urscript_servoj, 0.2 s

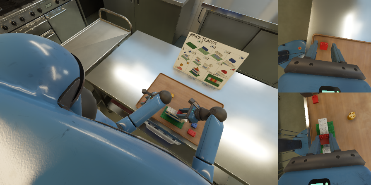R joints -10 5 101 36 -98 106, 453 -19 959, -2 58 -81, 100 3 0, 31. L joints -19 0 100 -32 -108 -79, 417 219 914, 1 53 -85, 100 -1 0, 46. Torso joints 787. Base. Camera 85 38 1696, 41 28 -87, 57 -82 0
servoj([-0.1753, 0.0806, 1.7580, 0.6222, -1.7041, 1.8449]) # right
rq_move(172) # right
servoj([-0.3284, -0.0052, 1.7394, -0.5545, -1.8769, -1.3860]) # left
rq_move(131) # left
set_torso([0.787])
set_base([0.000, 0.000, 0.0000])

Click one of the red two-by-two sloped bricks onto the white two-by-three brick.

servoj([-0.1754, 0.0797, 1.7518, 0.6211, -1.6974, 1.8416]) # right
rq_move(255) # right
set_base([0.000, 0.000, 0.0002])
